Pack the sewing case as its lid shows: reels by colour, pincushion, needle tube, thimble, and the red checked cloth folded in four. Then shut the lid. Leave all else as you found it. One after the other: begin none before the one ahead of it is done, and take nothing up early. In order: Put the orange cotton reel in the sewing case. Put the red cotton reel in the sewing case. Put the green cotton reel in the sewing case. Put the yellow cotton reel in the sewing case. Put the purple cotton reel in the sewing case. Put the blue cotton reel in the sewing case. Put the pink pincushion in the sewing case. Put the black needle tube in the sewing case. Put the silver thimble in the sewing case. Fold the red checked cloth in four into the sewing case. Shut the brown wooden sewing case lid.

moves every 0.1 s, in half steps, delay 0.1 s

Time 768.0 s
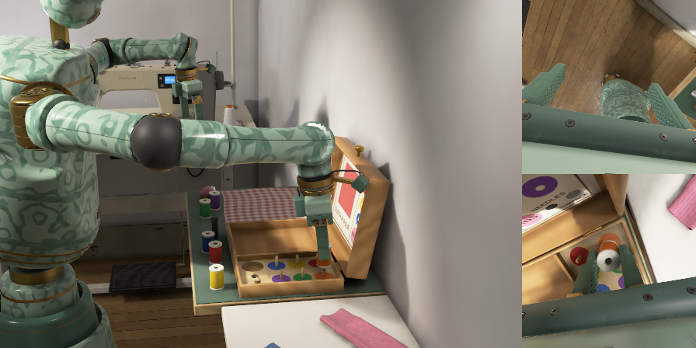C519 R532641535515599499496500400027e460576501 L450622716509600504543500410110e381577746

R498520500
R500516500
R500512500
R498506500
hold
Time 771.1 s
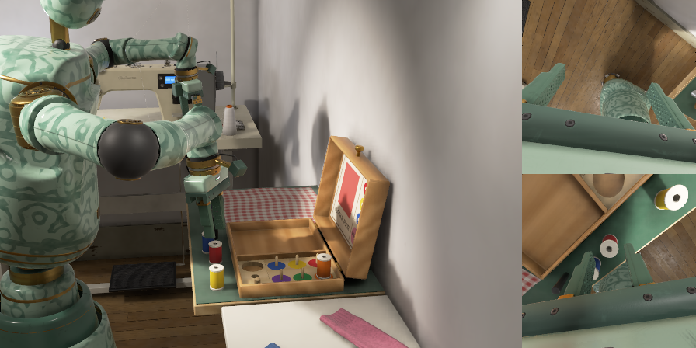C519 R478639557514599495466500406040e450575490 L450622716509600504543500410110e381577746

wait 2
R500516500500500500504
R500532500
R498538500
R498538500
R498530500
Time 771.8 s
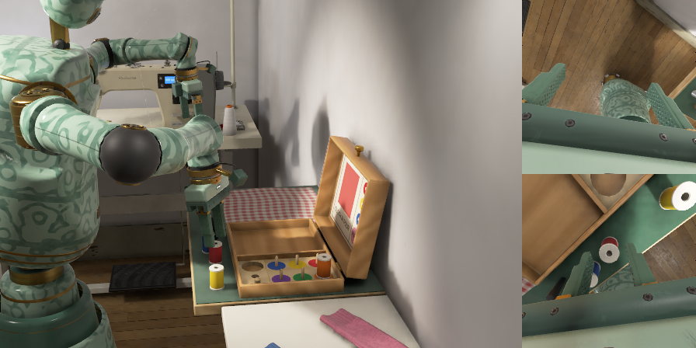C519 R478646557514599495466500406044e451578490 L450622716509600504543500410110e381577746

R498520500
hold
hold
hold
R500500500500500500478
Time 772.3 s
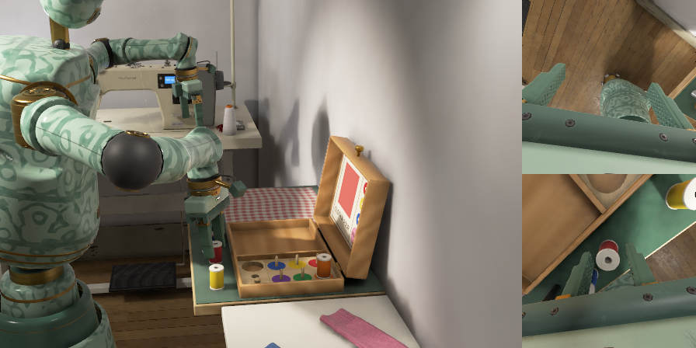C519 R478649557514599495466500406044e451580491 L450622716509600504543500410110e381577746

hold
hold
hold
R500488500500498500500
R500470500500496500495
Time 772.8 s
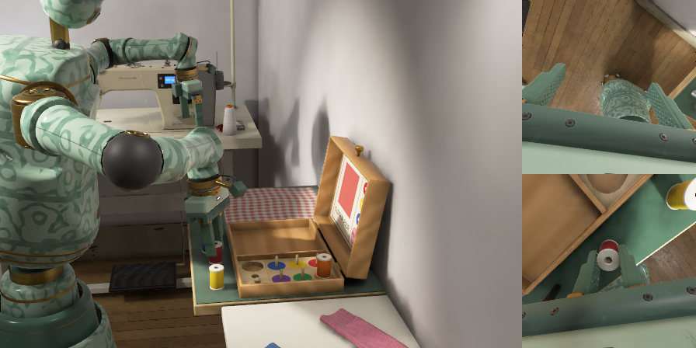C519 R478649557514599495467500406026e451579491 L450623716509600504543500410110e381577746

R502446500500492500500
R510424500500490500500
R533426497500488500500
R566450490500486500500
R589476486500486500500
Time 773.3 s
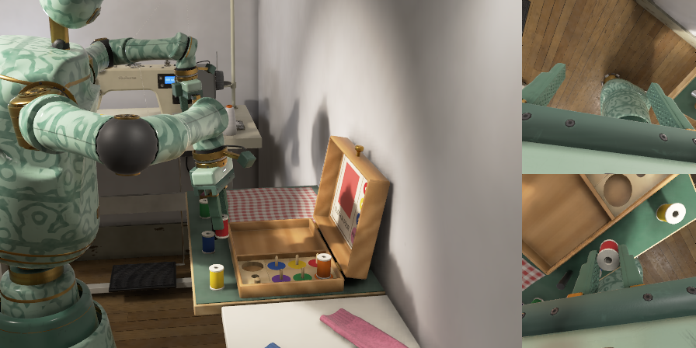C519 R485632556514599497477500403026e450572490 L450622716509600504543500410110e381577746

R598492483500486500500
R600500482500488498500
R602502482500488498500
R600502484498486498500
R598502483498486498500
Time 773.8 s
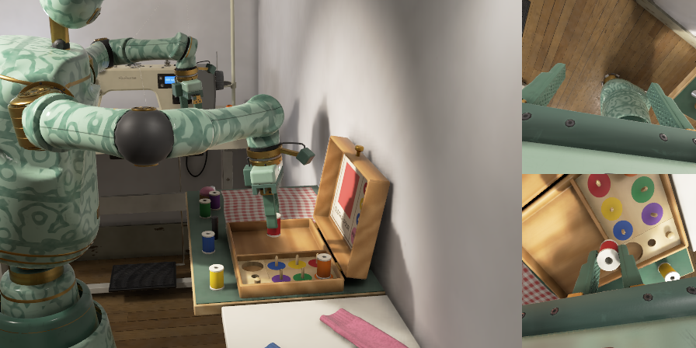C519 R513631552514599499489500401026e457571498 L450622716509600504543500410110e381577746

R588508484500488498500
R571518487501492496500
R546526491
R523526496
R506520499
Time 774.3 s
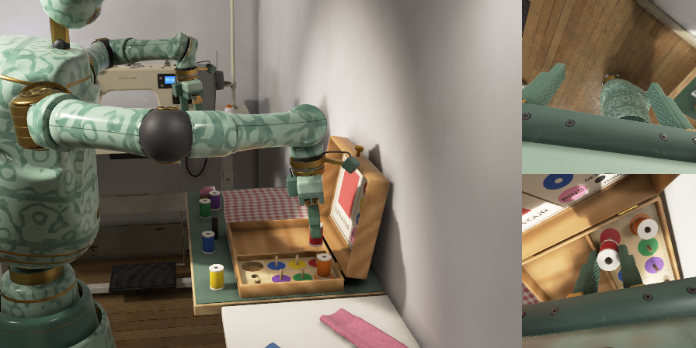C519 R530636549515599500496500400026e463574506 L450622716509600504543500410110e381577746

hold
R498502500
hold
hold
R500504498
R500510498
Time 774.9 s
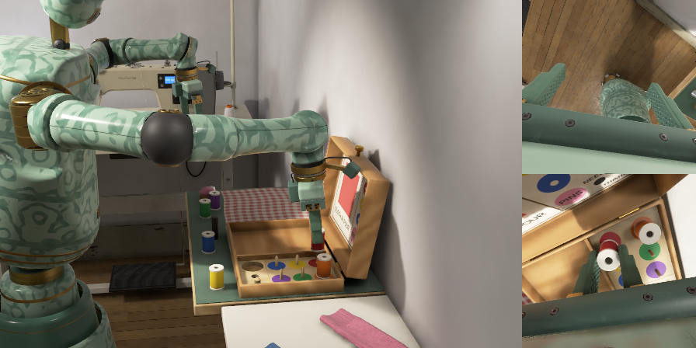C519 R530638549515599500495500400026e463575506 L450622716509600504543500410110e381577746

R500516498
R498520500
R498520500
R500518500
R498516500
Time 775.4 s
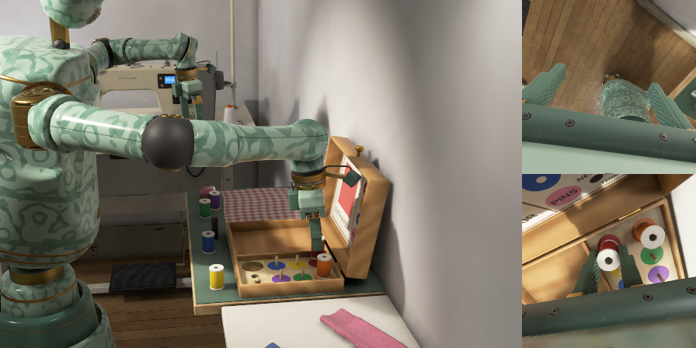C519 R530643549515599500495500400026e464577506 L450622716509600504543500410110e381577746

R498514500
hold
hold
hold
R500500500500500500514
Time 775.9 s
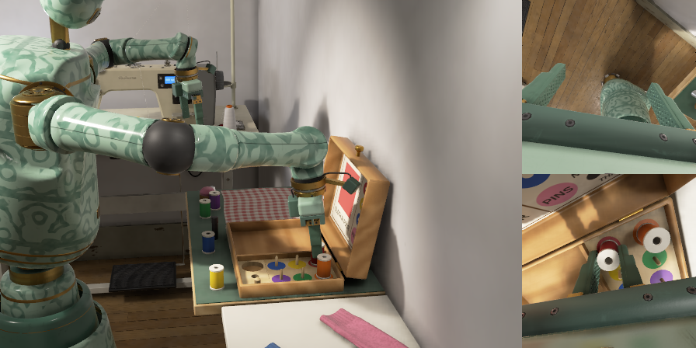C519 R530645549515599500496500400026e464578506 L450622716509600504543500410110e381577746

hold
hold
hold
R498488500500498500500
R498470500500496500500
R490452511500494500500
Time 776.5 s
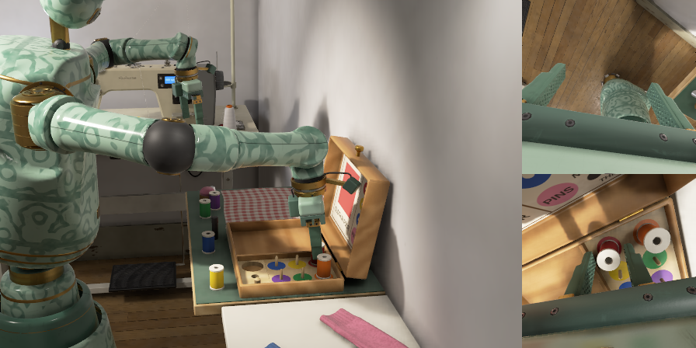C519 R530644549515599500496500400040e463577506 L450623716509600504543500410110e381577746

R475440528500492500500
R458450546500490500500
R441476564500488502500
R434496572500488502500
R431502576500488500500
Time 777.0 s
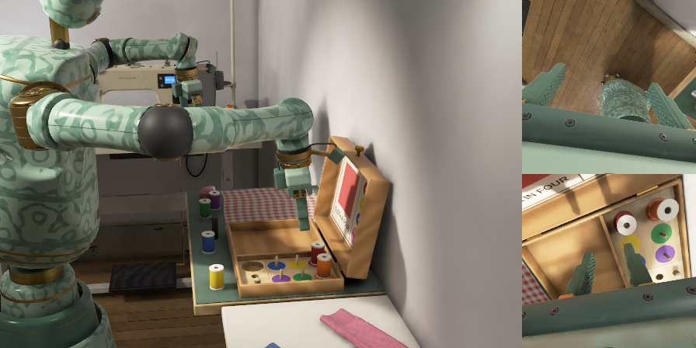C519 R519633560515599501506500400040e463571505 L450622716509600504543500410110e381577746

R429502576500488500500
R429502576502488502500
R431502576502488502500
R429502576500488502500
R429502576500486500500
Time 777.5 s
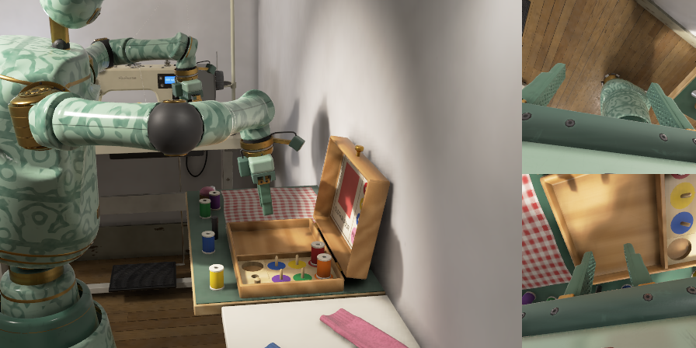C519 R500634581515599502517500401040e467571513 L450622716509600504543500410110e381577746

R429502576500486500500
R429502576502488502500
R431502574502488502500
R431502574500488500500
R431502574500488500500
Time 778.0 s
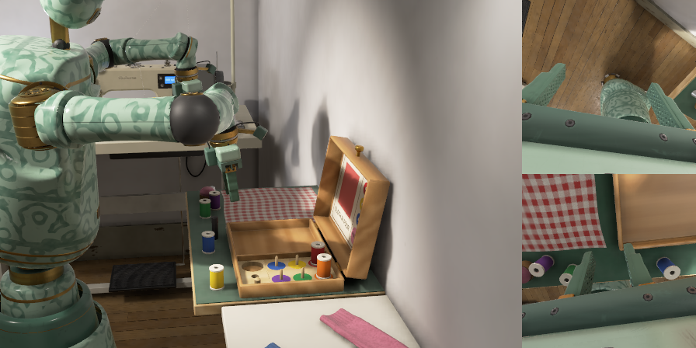C519 R481635602514599504529500404040e473571529 L450622716509600504543500410110e381577746

R439504567502490500500
R449508555502494500500e509516558
R463512539
R478516521500498500500
R489516508
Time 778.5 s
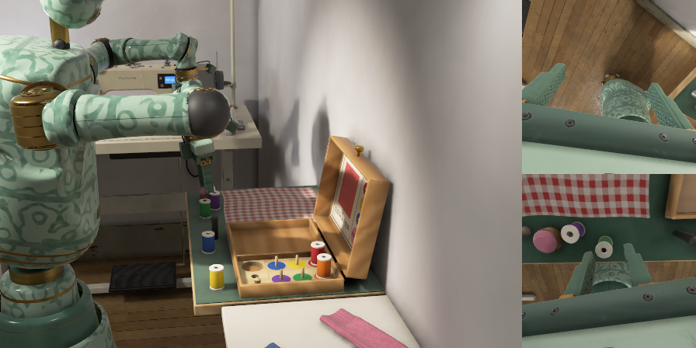C519 R467637617514599505534500406040e476574544 L450623716509600504543500410110e381577746

hold
hold
hold
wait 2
R500500498
hold
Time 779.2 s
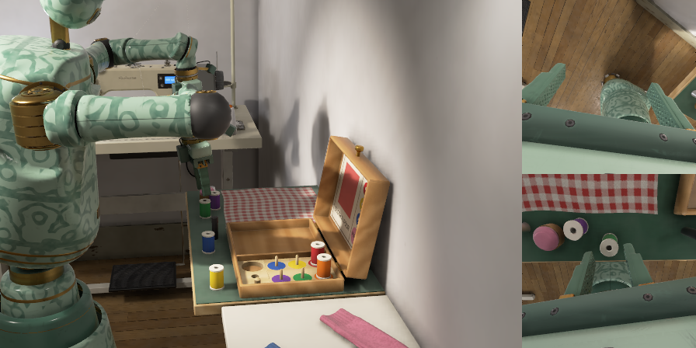C519 R466639617514599505535500406040e476575544 L450622716509600504543500410110e381577746

hold
hold
R500514500500500500504
R500530500
R500538500
R500538500
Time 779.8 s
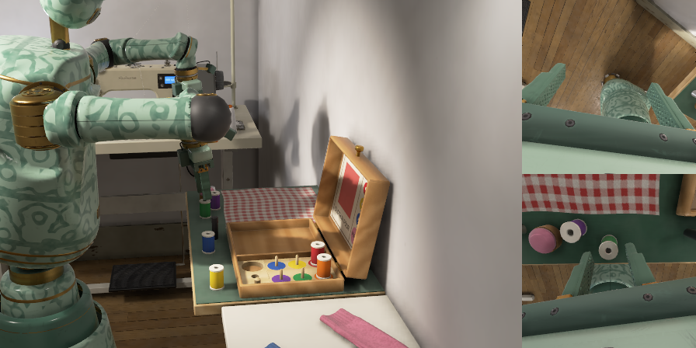C519 R466644617514599505535500406044e476578544 L450623716509600504543500410110e381577746

R498530500
R498520500
R500510500
hold
hold
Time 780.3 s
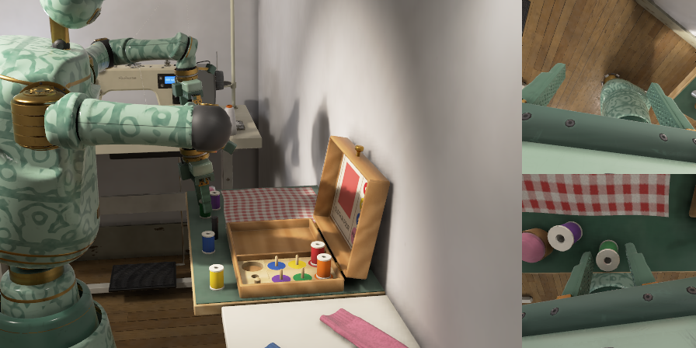C519 R467650617514599505535500406044e476581545 L450622716509600504543500410110e381577746

hold
R498498500500500500478
hold
hold
hold
R500488500500502500500
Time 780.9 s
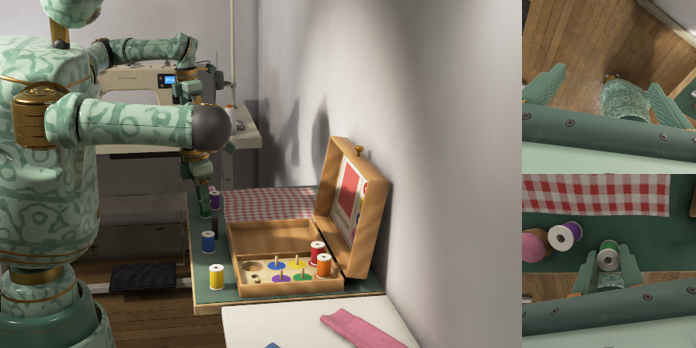C519 R466650617514599505535500406027e476581545 L450623716509600504543500410110e381577746

R500470500500504500494
R501446496500506500500
R506422491500508500500
R519424471500510500500e496460463
R538450441500510500500
